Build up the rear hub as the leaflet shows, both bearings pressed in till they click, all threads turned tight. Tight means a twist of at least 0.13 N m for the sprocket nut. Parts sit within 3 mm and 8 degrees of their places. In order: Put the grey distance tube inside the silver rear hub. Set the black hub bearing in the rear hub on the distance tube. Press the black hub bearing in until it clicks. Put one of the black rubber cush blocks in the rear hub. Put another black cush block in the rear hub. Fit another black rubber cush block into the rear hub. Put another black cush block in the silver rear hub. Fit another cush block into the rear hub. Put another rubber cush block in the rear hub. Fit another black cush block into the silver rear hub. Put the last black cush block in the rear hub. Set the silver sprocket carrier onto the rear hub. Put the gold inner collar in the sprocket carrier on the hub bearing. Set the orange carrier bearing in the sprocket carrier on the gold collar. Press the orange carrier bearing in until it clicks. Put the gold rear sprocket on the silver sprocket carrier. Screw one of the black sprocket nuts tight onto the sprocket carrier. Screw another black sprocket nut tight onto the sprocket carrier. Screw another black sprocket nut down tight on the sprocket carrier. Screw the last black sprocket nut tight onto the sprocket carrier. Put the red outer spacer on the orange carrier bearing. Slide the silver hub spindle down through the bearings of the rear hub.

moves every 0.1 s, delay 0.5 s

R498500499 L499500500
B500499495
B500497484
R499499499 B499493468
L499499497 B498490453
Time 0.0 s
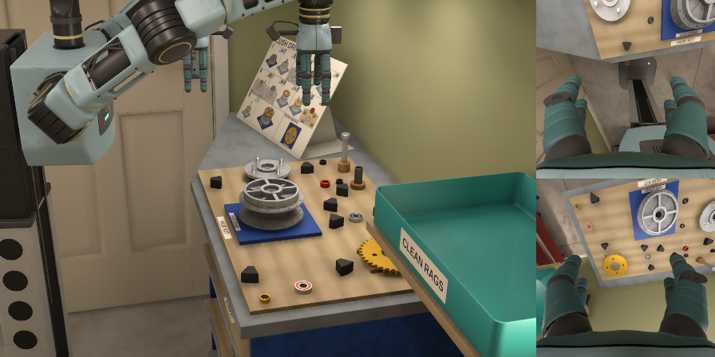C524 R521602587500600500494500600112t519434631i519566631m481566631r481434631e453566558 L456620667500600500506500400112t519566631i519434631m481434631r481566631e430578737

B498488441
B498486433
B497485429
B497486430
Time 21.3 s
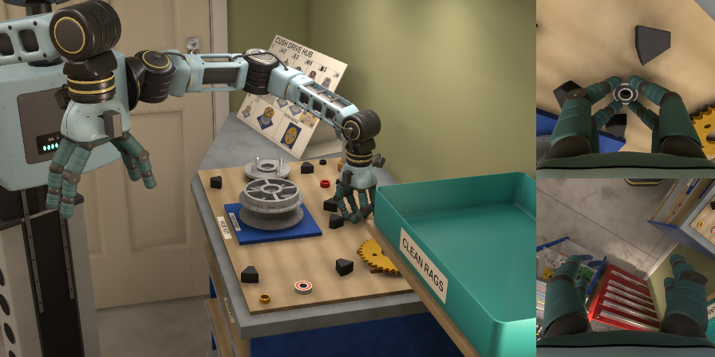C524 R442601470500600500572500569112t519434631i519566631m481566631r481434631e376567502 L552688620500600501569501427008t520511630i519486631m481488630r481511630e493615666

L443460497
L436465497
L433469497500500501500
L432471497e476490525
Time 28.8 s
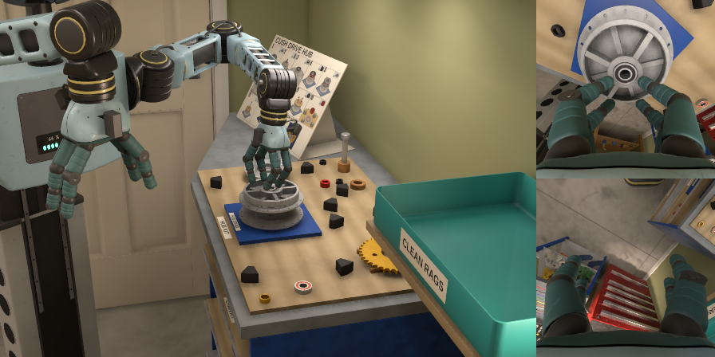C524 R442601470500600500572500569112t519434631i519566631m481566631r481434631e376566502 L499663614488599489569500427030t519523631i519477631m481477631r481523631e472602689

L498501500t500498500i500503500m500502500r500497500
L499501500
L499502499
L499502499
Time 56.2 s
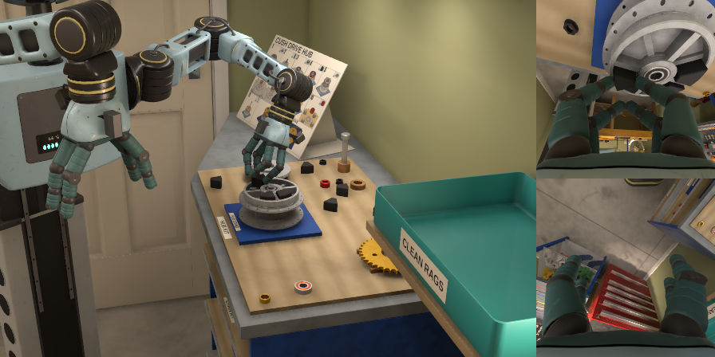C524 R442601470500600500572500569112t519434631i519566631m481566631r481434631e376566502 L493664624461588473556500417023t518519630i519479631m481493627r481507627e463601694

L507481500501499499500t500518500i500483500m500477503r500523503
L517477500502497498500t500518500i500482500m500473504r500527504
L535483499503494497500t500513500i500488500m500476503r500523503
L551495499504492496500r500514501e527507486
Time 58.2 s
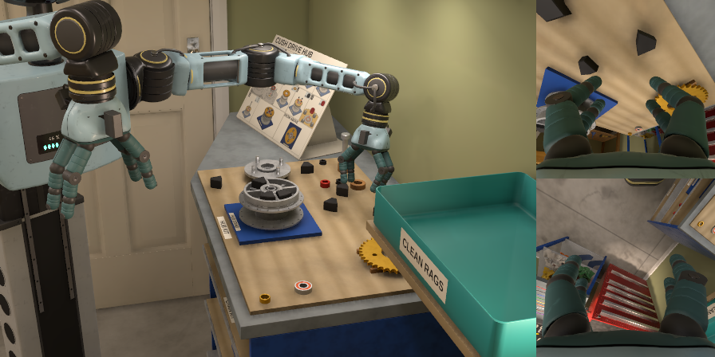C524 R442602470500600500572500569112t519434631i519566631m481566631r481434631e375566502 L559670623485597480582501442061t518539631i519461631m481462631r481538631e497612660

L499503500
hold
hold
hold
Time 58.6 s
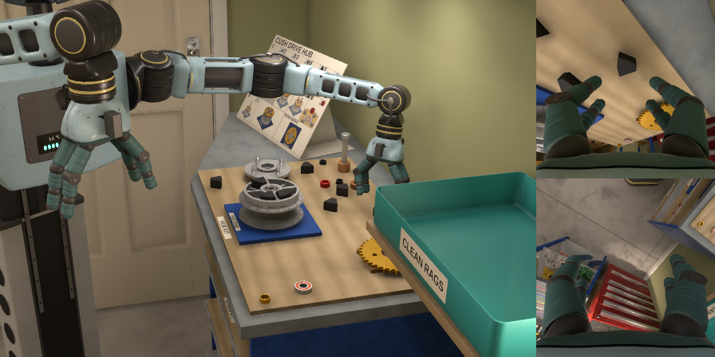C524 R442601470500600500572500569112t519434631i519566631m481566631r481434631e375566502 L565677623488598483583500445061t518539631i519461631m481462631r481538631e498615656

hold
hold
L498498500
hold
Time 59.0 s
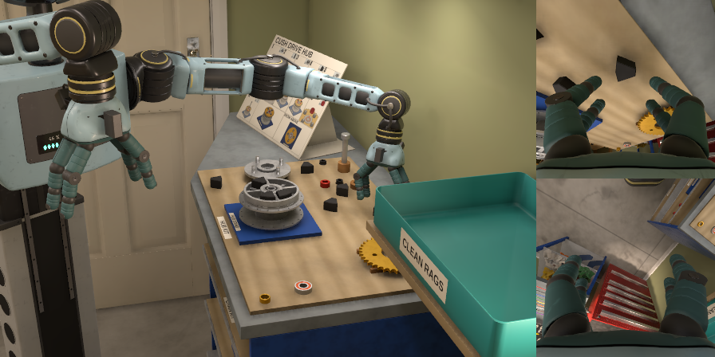C524 R442601470500600500572500569112t519434631i519566631m481566631r481434631e375566502 L565678623489598483584500445061t518539631i519461631m481462631r481538631e498615655

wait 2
L498505501t500494500i500506500m500506500r500494500
L498511501t500488500i500512500m500512500r500488500
L498516501t500488500i500512500m500512500r500488500
L498516500t500488500i500512500m500512500r500488500
L498512500t500488500i500512500m500512500r500488500
Lt500494500i500506500m500506500r500494500
Lt500497499i500507498m500506498r500494498
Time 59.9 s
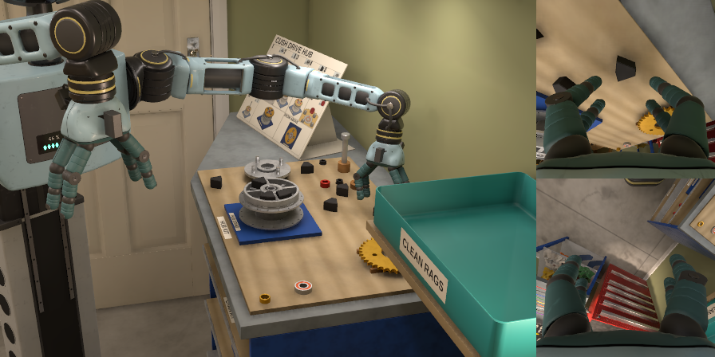C524 R442601470500600500572500569112t519434631i519566631m481566631r481434631e375566502 L565680623489598483584500445052t518534631i519465631m481466631r481534631e498615655

Lt500494497i500511496m500510496r500491496
Lt500491497i500516495m500514495r500486495
Lt500491497
Lt500489497i500516495m500509497r500491497
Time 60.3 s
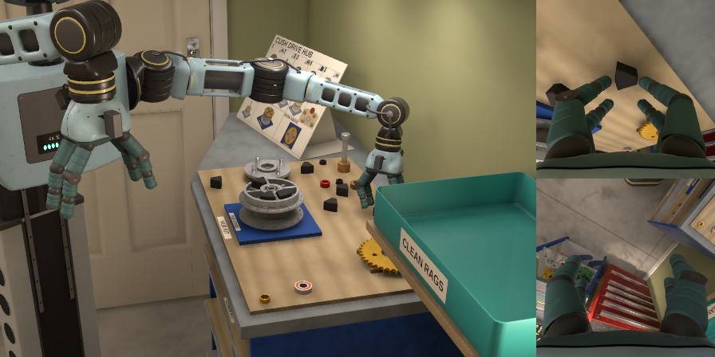C524 R442601470500600500572500569112t519434631i519566631m481566631r481434631e375566502 L565684623489598483584500445028t518521631i519477631m481478631r481522631e499617655

Lr500495499
Lm500502500r500498500
hold
hold
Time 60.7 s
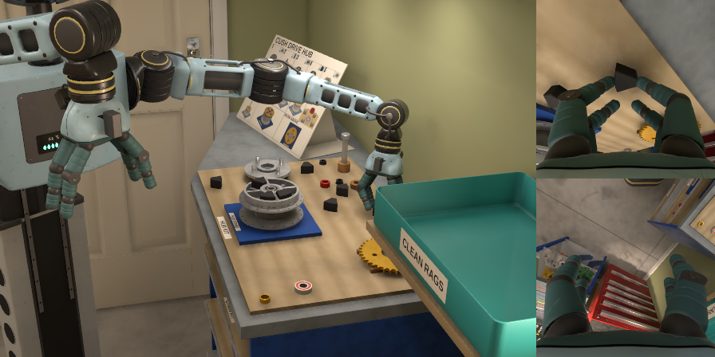C524 R442601470500600500572500569112t519434631i519566631m481566631r481434631e375566502 L565684623489598483584500445024t518520630i519479631m481489628r481512627e499617655

L498492500
L494483500500502500500
L478474501499510500500
L459469502499519500500
L442467504500527500500
L432467505500532500500
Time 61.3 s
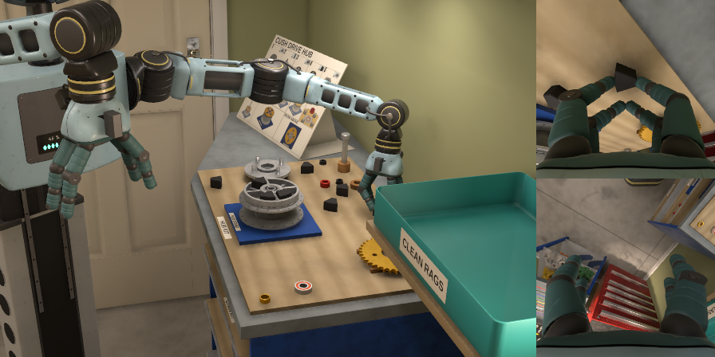C524 R442601470500600500572500569112t519434631i519566631m481566631r481434631e375566502 L565684623489598483584500445024t518519630i519479631m481493627r481507627e498617655

L428468505500535500500
L427469505500536501500
L427469506500536502500
L427469506500536502500e471489531
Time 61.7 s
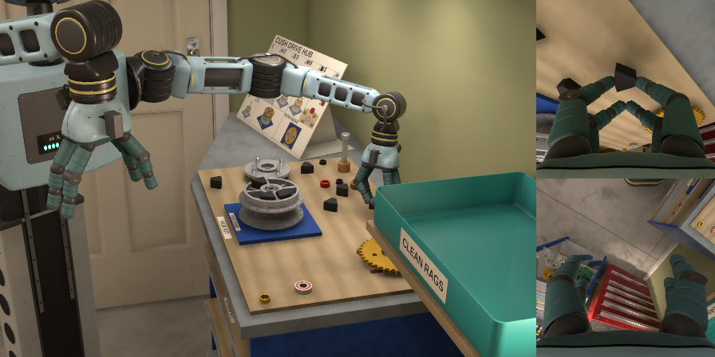C524 R442601470500600500572500569112t519434631i519566631m481566631r481434631e375566502 L556676623487598485574500433024t518519630i519479631m481493627r481507627e494612665

L427469506500536502500
L428469506500536501500
L430472506500535501500
L436476506500533501500
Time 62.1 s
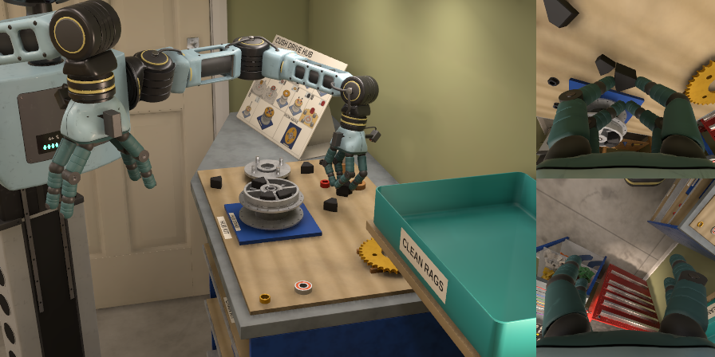C524 R442601470500600500572500569112t519434631i519566631m481566631r481434631e375566502 L537667625484598490549499413023t518519630i519479631m481493627r481507627e485606679

L449489505501526502500
L465501503500518502500
L480511502
L490514501500505501500
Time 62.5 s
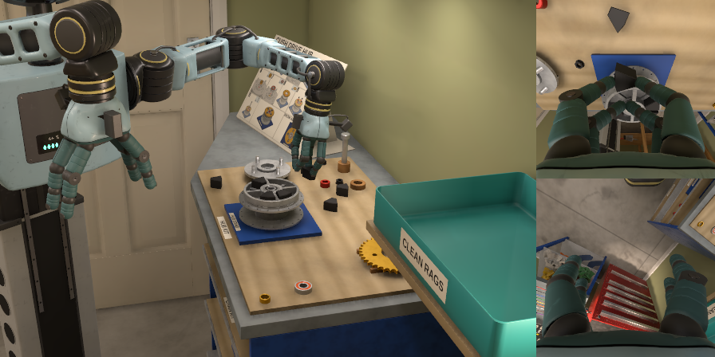C524 R442601470500600500572500569112t519434631i519566631m481566631r481434631e376566502 L513657627481598498509500400023t518519630i519479631m481493627r481507627e475603688

L495512501
L497507500
L498503500
hold
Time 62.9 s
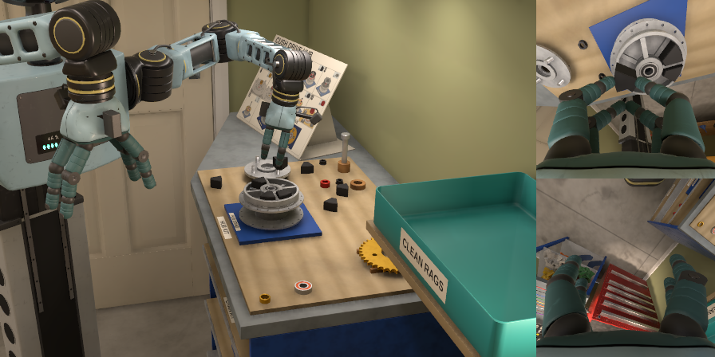C524 R442601470500600500572500569112t519434631i519566631m481566631r481434631e376566502 L500655628480598503486500401023t518519630i519479631m481493627r481507627e469602691

hold
hold
hold
L499504500500501500500
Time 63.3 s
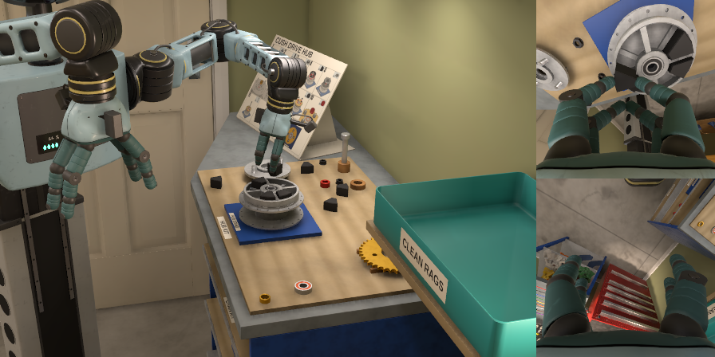C524 R442602470500600500572500569112t519434631i519566631m481566631r481434631e376566502 L499659628480598503484500401023t518519630i519479631m481493627r481507627e469602691

L500509499
L500513499500502500500
L499513500500501500500
L498512500500499500500
L497510500500496500500
hold
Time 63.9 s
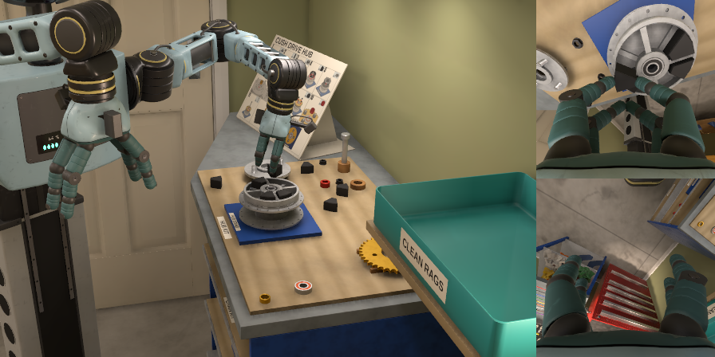C524 R442601470500600500572500569112t519434631i519566631m481566631r481434631e376566502 L499659628480598503483500401023t518519630i519479631m481493627r481507627e469602691

hold
L498501500
hold
hold
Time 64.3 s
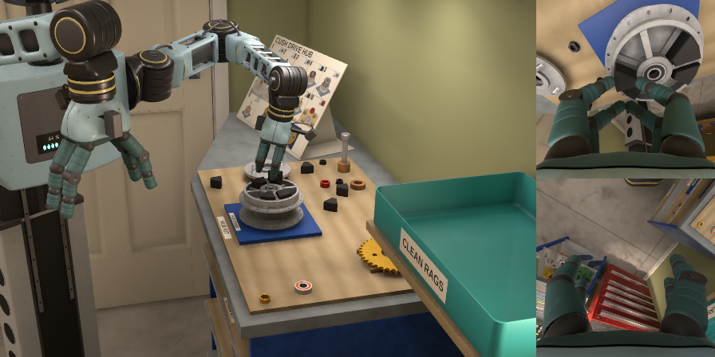C524 R442602470500600500572500569112t519434631i519566631m481566631r481434631e376566502 L499664628479598504483500401023t518519630i519479631m481493627r481507627e470602691

hold
L498498500t500493498i500513496
L498497500t500498500i500504499m500501500r500499500
L498493500t500501500i500499500m500499500r500501500
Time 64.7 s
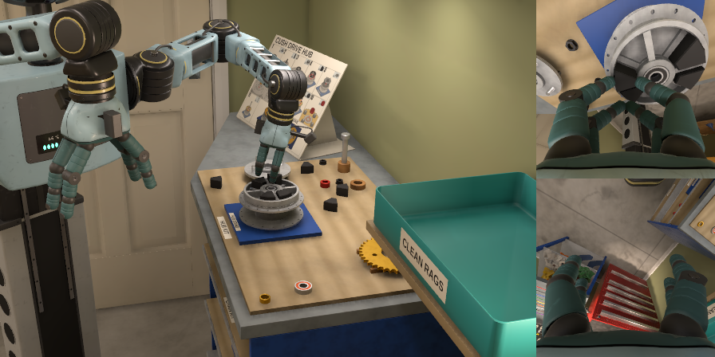C524 R442601470500600500572500569112t519434631i519566631m481566631r481434631e376566502 L499665628479598503486500401023t518519630i519479631m481493627r481507627e470602691

L501490500t500503500i500497500m500497500r500503500
L510487503500502499500t500505500i500495500m500494501r500506501
L523486505500505500500t500518500i500483500m500477503r500523503
L540489509500509500500t500518500i500483500m500473504r500526504
L554495512500512500500t500512500i500488500m500476503r500523503
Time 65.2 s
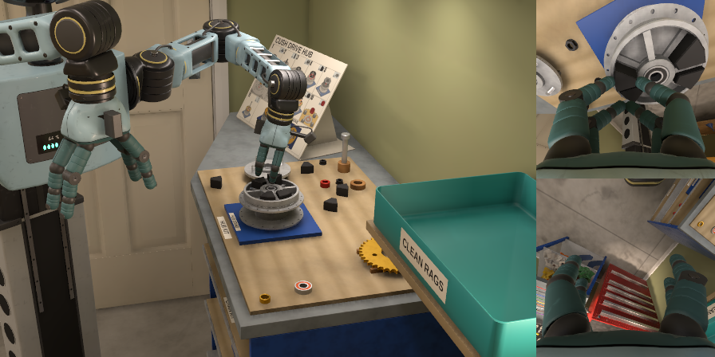C524 R442601470500600500572500569112t519434631i519566631m481566631r481434631e376566502 L499664628479598503486500401026t518520631i519478631m481493627r481507627e470601691

L562501513500513500500r500514501
L564505514500514499500m500493500r500508500
L560511513500513499500m500496500
L552517512500512499500
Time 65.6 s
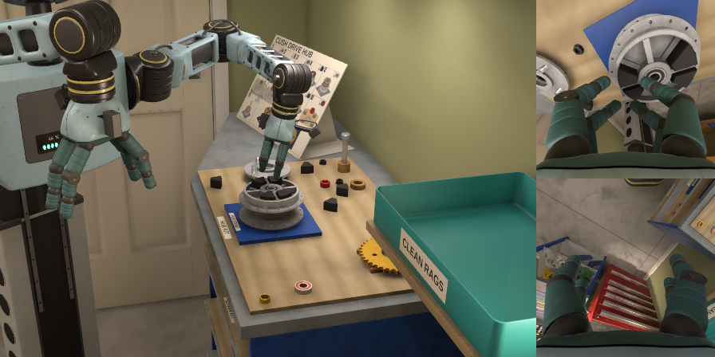C524 R442601470500600500572500569112t519434631i519566631m481566631r481434631e376566502 L505661629479598504482500402053t518535631i519466631m481476630r481524630e472602690

L536525509
L522531506501505498500
L510532503
L503531501
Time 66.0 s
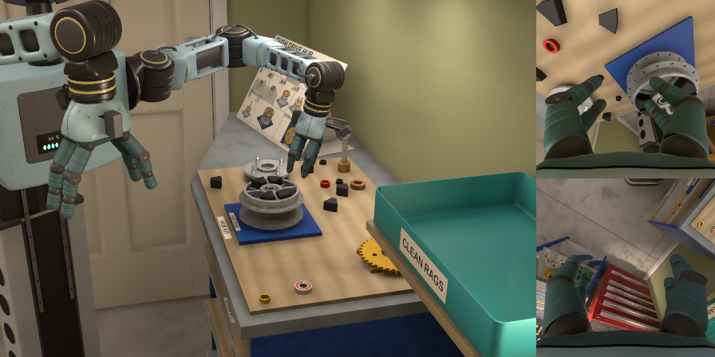C524 R443602470500600500572500569112t519434631i519566631m481566631r481434631e375566502 L525662633479598506468499405061t518539631i519461631m481463631r481538631e480604683

L500525501
L499519500
L499512500
L499507500
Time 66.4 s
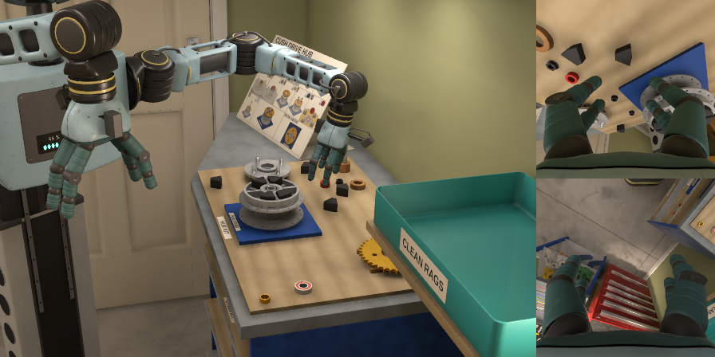C524 R442601470500600500572500569112t519434631i519566631m481566631r481434631e375566502 L534670636480598508461499408061t518539631i519461631m481461631r481538631e485607678

hold
hold
hold
hold
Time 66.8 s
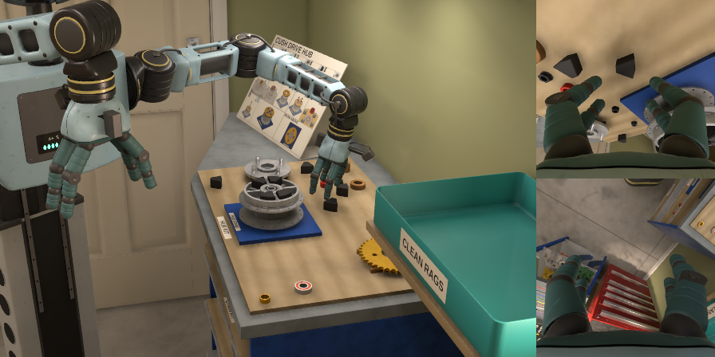C524 R442601470500600500572500569112t519434631i519566631m481566631r481434631e375566502 L535677636481598508461500408061t518539631i519461631m481461631r481538631e486608678

L499505500t500488500i500512500m500512500r500488500
L500511500
L500516500t500488500i500512500m500512500r500488500
L500517500t500488500i500512500m500512500r500488500
L499512500t500488500i500512500m500512500r500488500
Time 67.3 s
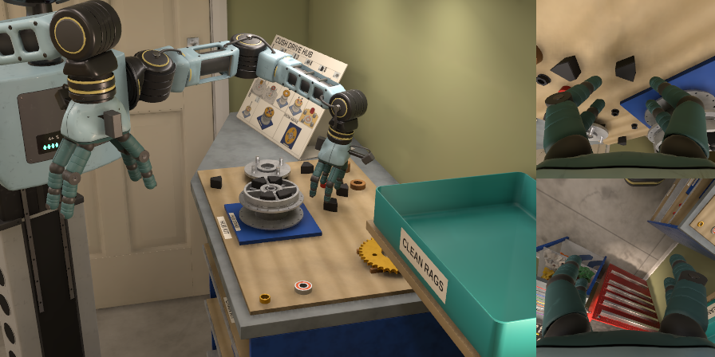C524 R442601470500600500572500569112t519434631i519566631m481566631r481434631e375566502 L535678636481598508461500408061t518538631i519461631m481461631r481538631e486608678

Lt500498500i500504499m500504499r500497500
L498502500t500497498i500508497m500507497r500493498
Lt500493497i500514495m500511496r500490496
Lt500491497i500516495m500513495r500487495
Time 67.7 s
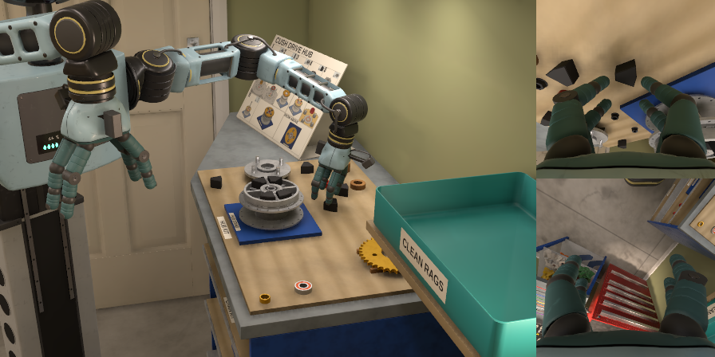C524 R442601470500600500572500569112t519434631i519566631m481566631r481434631e375566502 L535683636481598508461500408034t518525631i519474631m481474631r481526631e487609677

Lt500489497i500516495m500512496r500489496
Li500516495r500493498
hold
Lm500502500
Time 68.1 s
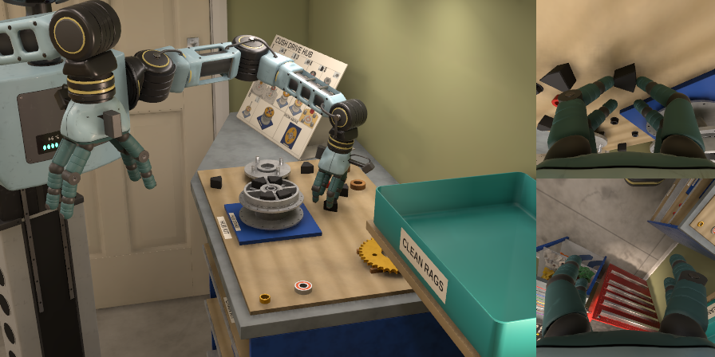C524 R442601470500600500572500569112t519434631i519566631m481566631r481434631e375566502 L535684636481598508461500408025t518521630i519479630m481483629r481517630e487609676

hold
hold
L499492500
L499482500
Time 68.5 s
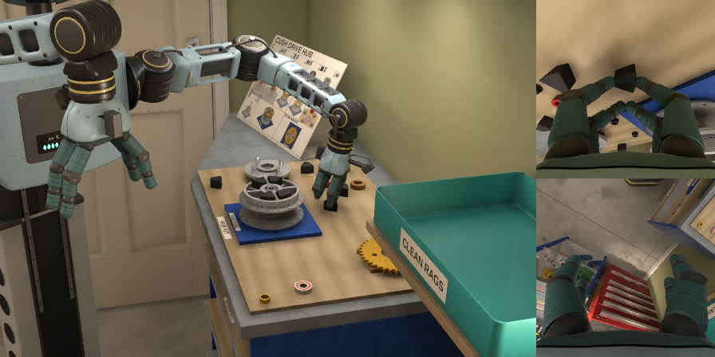C524 R442601470500600500572500569112t519434631i519566631m481566631r481434631e375566502 L535684636481598508461500408023t518519630i519479630m481493627r481507627e487609676

L497464499500501500500
L493449497500503500500
L480443492500507500500
L466446485500511500500e490494512
L452455479500516501500e488495513
L443463475500519501500e490498510
L439470473500521501500
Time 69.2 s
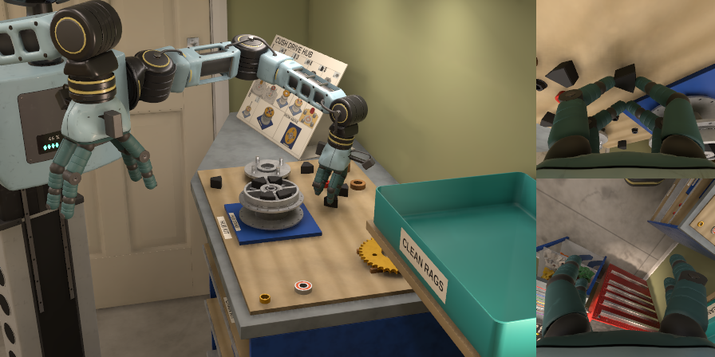C524 R442602470500600500572500569112t519434631i519566631m481566631r481434631e375566502 L535678636481598508461500408024t518519630i519479631m481494627r481507627e486607678

L437473472500521501500
L437474471500521501500
L437476471500521501500
L441483473500520501500
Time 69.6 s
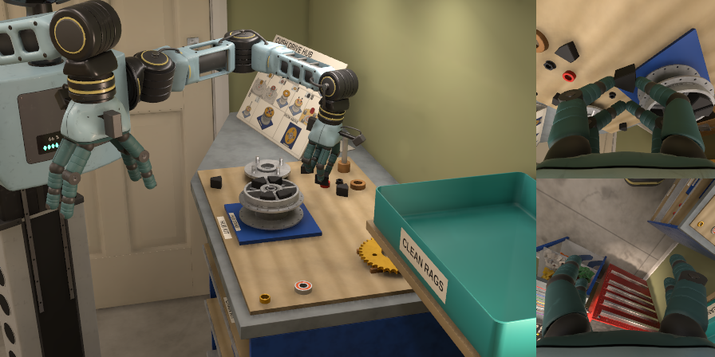C524 R442601470500600500572500569112t519434631i519566631m481566631r481434631e376566502 L523661630483598511447500415024t518519630i519479631m481494627r481507627e482605682

L448492477500518501500
L463506484500513501500
L478518491
L489523496
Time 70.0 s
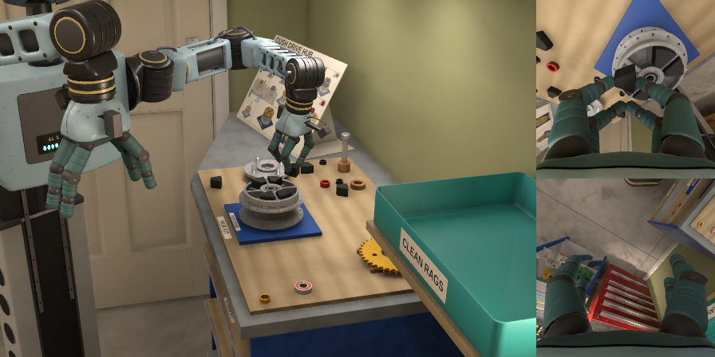C524 R442601470500600500572500569112t519434631i519566631m481566631r481434631e376567502 L507654622486598514432501427023t518519630i519479631m481494627r481507627e481605683

L495521499500501501500
L497514500
L498508500
hold
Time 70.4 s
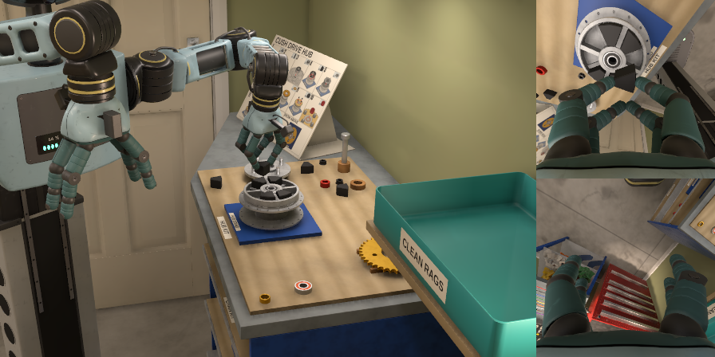C524 R442602470500600500572500569112t519434631i519566631m481566631r481434631e376567502 L492652615489598517420501440023t518519630i519479631m481494627r481507627e483605681

hold
hold
hold
L499504499500498500500
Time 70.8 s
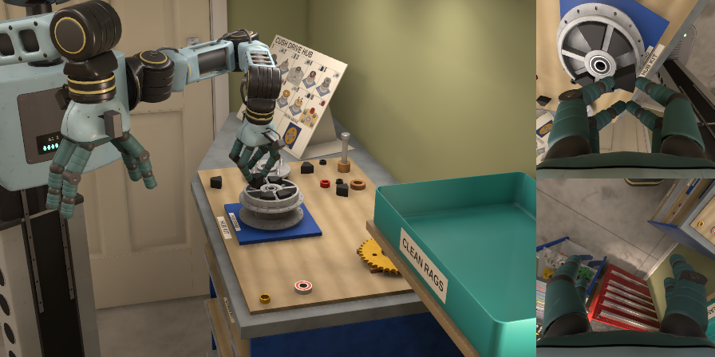C524 R442601470500600500572500569112t519434631i519566631m481566631r481434631e376567502 L491658615488598517419500442023t518519630i519479631m481494627r481507627e483605681

L499509498500496500500
L498513497500496500500
L498513498
L498512500500500500500
L498510501500503500500
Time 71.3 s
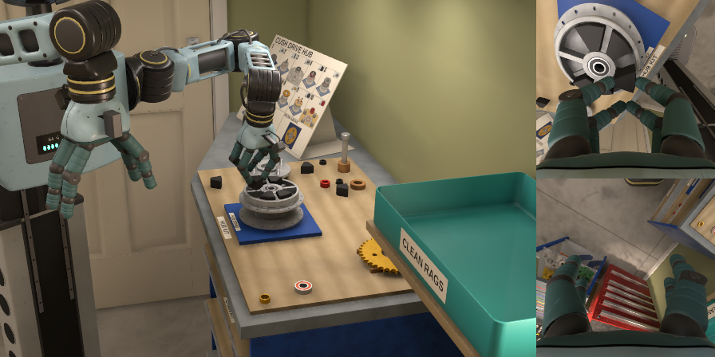C524 R442601470500600500572500569112t519434631i519566631m481566631r481434631e376567502 L491659615488598517419500442023t518519630i519479631m481494627r481507627e483606681

hold
L499503501
hold
hold
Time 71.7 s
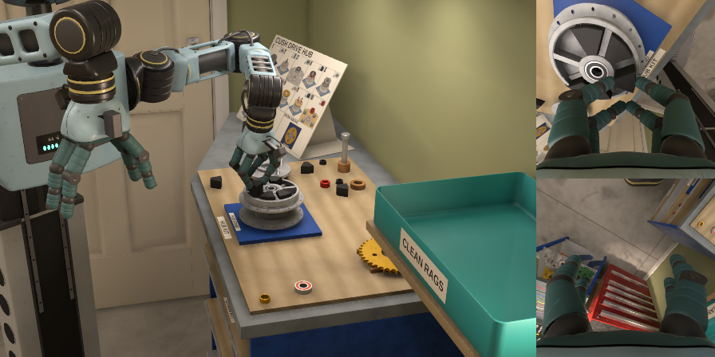C524 R442602470500600500572500569112t519434631i519566631m481566631r481434631e376567502 L491663614487598517421500439023t518519630i519479631m481494627r481507627e484606680

hold
hold
Lt500493498i500513496m500501499r500499499
L498497501t500498499i500504499m500501500r500499500
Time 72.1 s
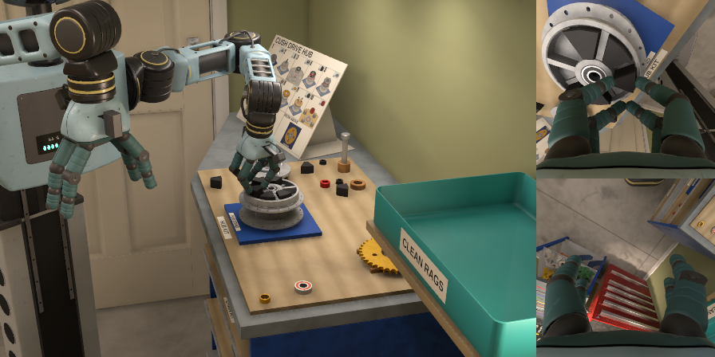C524 R442601470500600500572500569112t519434631i519566631m481566631r481434631e376567502 L491665614487598517419500441023t518519630i519479631m481494627r481507627e484606680

L498493501t500501500i500499500m500499500r500501500
L500488502500501500500t500503500i500497500m500497500r500503500
L511485510501504501500t500505500i500495500m500495500r500505500
L525485520503509502500t500518500i500483500m500476503r500523503
L541489532505513503500t500518501i500483500m500473504r500526504
L551494541507517503500t500512500i500488500m500476503r500524503
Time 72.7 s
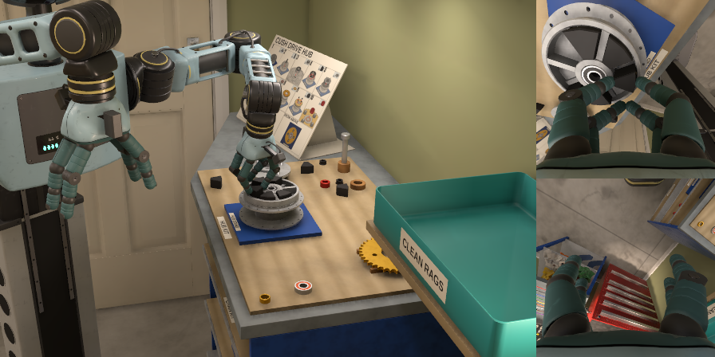C524 R442601470500600500572500569112t519434631i519566631m481566631r481434631e376567502 L491664614487598517419500441026t518521630i519478631m481493627r481508627e483606680

L557498546508519503500t500504500m500485501
L560500548508520503500m500492501r500507501
L561501549509521503500r500504500
L561501549509521502500
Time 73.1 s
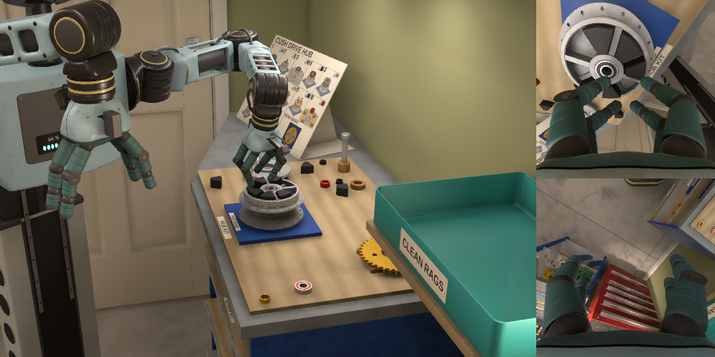C524 R442601470500600500572500569112t519434631i519566631m481566631r481434631e376567502 L497660619487597520415500447052t518535631i519466631m481477629r481524630e482605682

L561501549510521501500
L560501549510521500500
L558504547509520500500
L554509543509519500500
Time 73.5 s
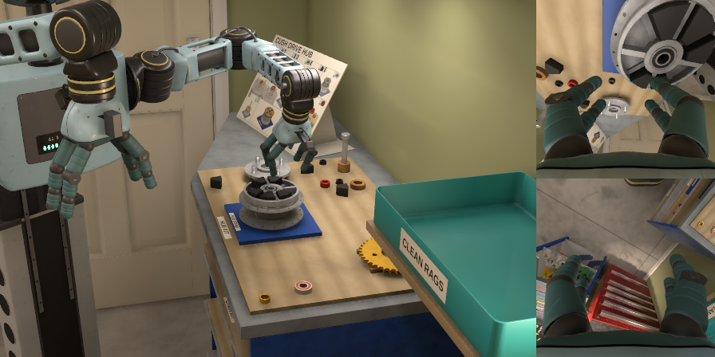C524 R442601470500600500572500569112t519434631i519566631m481566631r481434631e376567502 L515660633488595530406499465061t518539631i519461631m481462631r481538631e481604682

L542518534507515499500
L529527524506511499500
L516533514
L507534507
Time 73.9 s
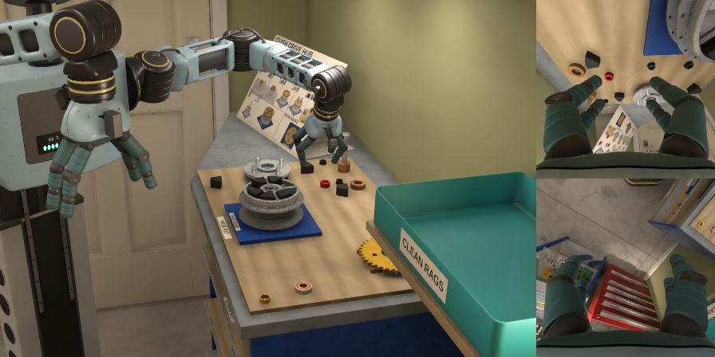C524 R442601470500600500572500569112t519434631i519566631m481566631r481434631e376566502 L535661649493591540401499486061t518539631i519461631m481461631r481539631e483605680

L502530502
L500524500
L499516500
hold
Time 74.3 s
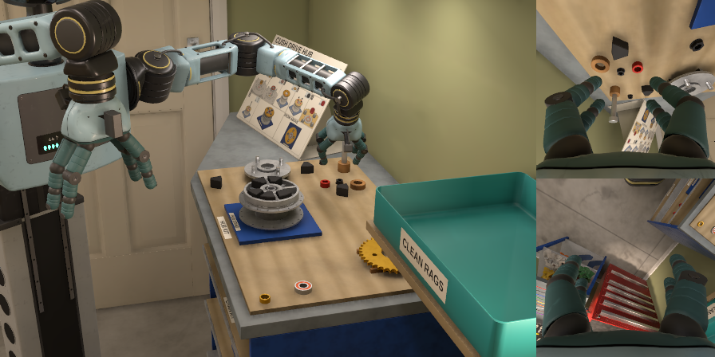C524 R442601470500600500572500569112t519434631i519566631m481566631r481434631e375566502 L546668658499589546400499499061t518539631i519461631m481461631r481539631e486607678

hold
L498501500
hold
hold
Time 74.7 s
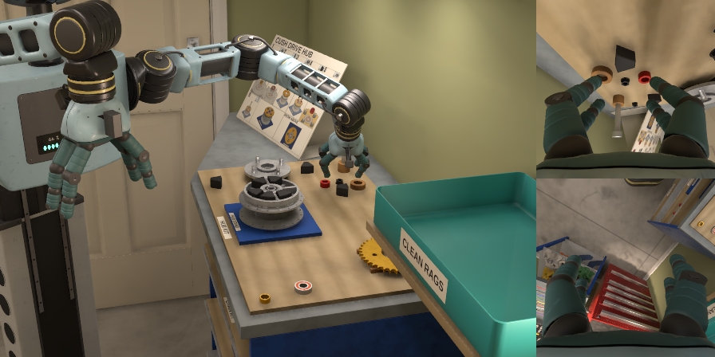C524 R442601470500600500572500569112t519434631i519566631m481566631r481434631e375566502 L547676658500588547400499500061t518539631i519461631m481461631r481539631e487609676

hold
L499505499t500494500i500506500m500506500r500494500
L500511499t500488500i500512500m500512500r500488500
L500516499t500488500i500512500m500512500r500488500
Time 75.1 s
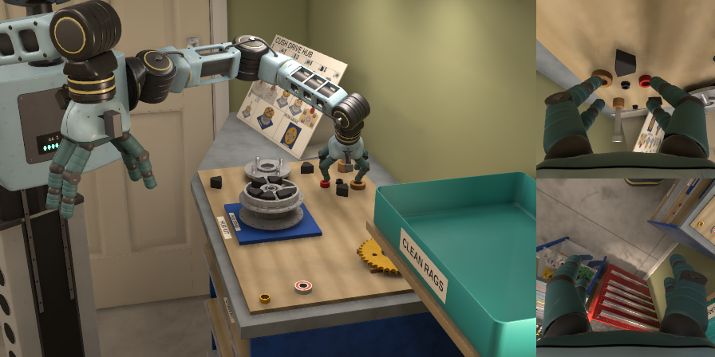C524 R442601470500600500572500569112t519434631i519566631m481566631r481434631e375566502 L547677658500588547400500500061t518539631i519461631m481461631r481539631e487609676

L500516499t500488500i500512500m500512500r500488500
L499512499t500488500i500512500m500513500r500488500
Lt500490500i500511500m500511500r500488500
Lt500497499i500505499m500506498r500496499
Lt500495498i500510497m500508497r500493498
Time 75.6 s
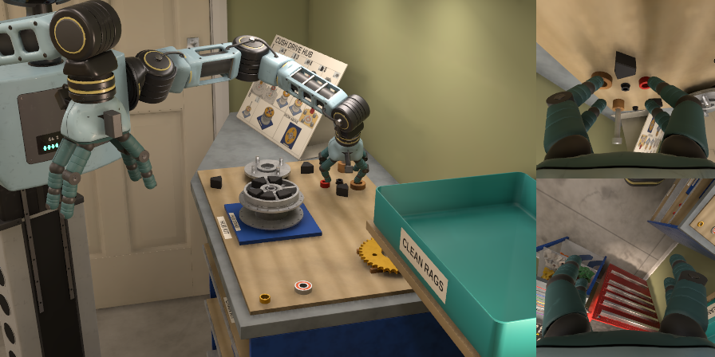C524 R442601470500600500572500569112t519434631i519566631m481566631r481434631e376566502 L547679658500588547400500500047t518531631i519468631m481468631r481532631e488610675

Lt500491496i500516493m500512494r500489495
Li500516494r500489496
Lt500489497i500517494m500510496r500490496
Lm500505499
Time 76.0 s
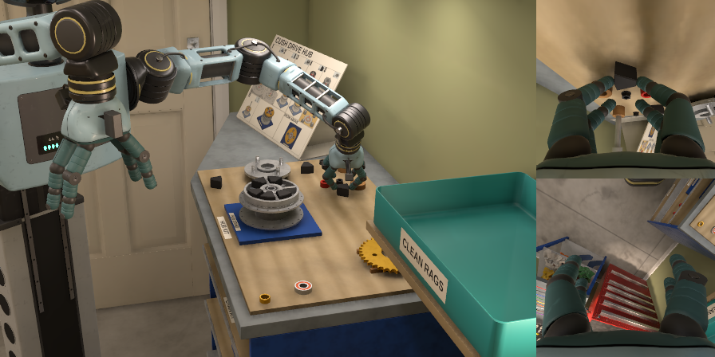C524 R442601470500600500572500569112t519434631i519566631m481566631r481434631e375566502 L547683658500588547400500500026t518520631i519478632m481481631r481519631e488610675

Lr500497499
Lr500498500
hold
hold
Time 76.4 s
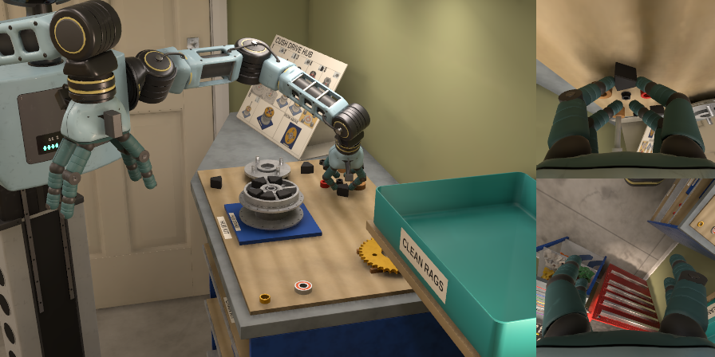C524 R442601470500600500572500569112t519434631i519566631m481566631r481434631e376567502 L547683658500588547400500500024t518519630i519479630m481493626r481509627e488610675

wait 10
Le500501500
Le500501500
L498496500
L498489500e499497502
L493479493500501500500e497494504
Re501500501 L482470481500502500500e502453494
L470465468500504500500e501443491
L461460455500505500500e502438487
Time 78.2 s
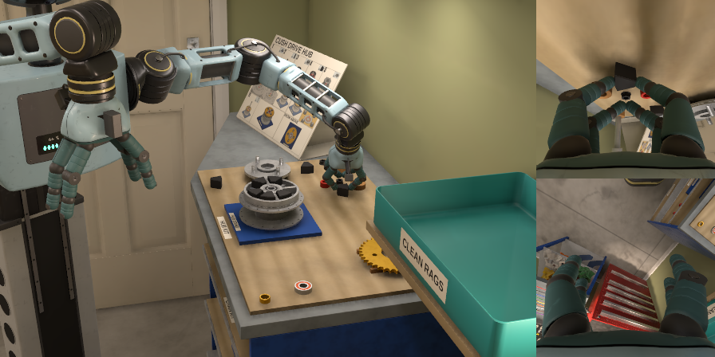C524 R442601470500600500572500569112t519434631i519566631m481566631r481434631e376567502 L547683658500588547400500500023t518519630i519479630m481494627r481508627e488611675

L454452436501509499500e504440483
L447450421501512500500
L444456422501512501500
L448462438500508502500
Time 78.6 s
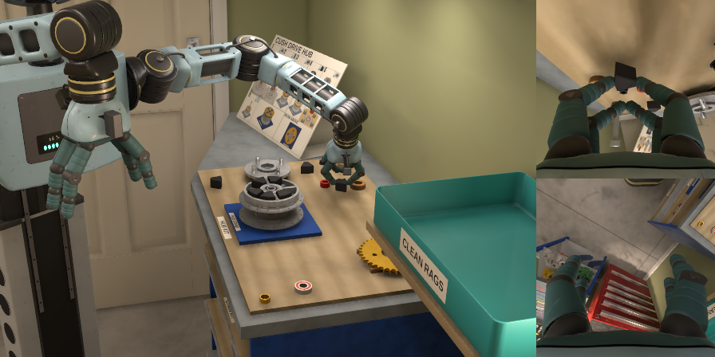C524 R442602470500600500572500569112t519434631i519566631m481566631r481434631e375566502 L544678658499589546400500499023t518519630i519479630m481494627r481508627e486607677

L453464450500506501500e505477482
L456466455499505501500e504470477
L460475461500504501500
L469490469500503501500
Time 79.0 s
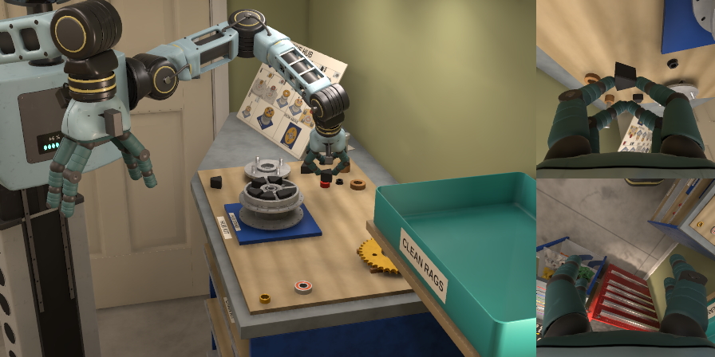C524 R442602470500600500572500569112t519434631i519566631m481566631r481434631e376566503 L531664639505588547400501508023t518519630i519479630m481494627r481507627e487591673

L479503479
L489512489499501501500
L495513496
L497510500
